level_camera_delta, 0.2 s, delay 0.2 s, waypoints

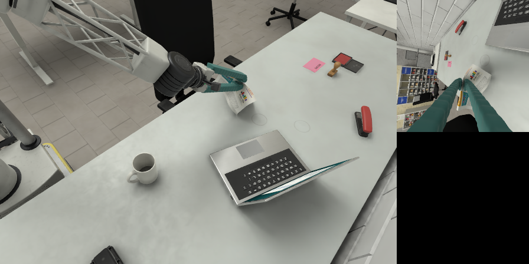R 190 625 748, 60 54 59, -39 84 -37, 6. Camera 1535, 3 79 61, 100 -4 0

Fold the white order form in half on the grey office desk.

R536527534508501491502
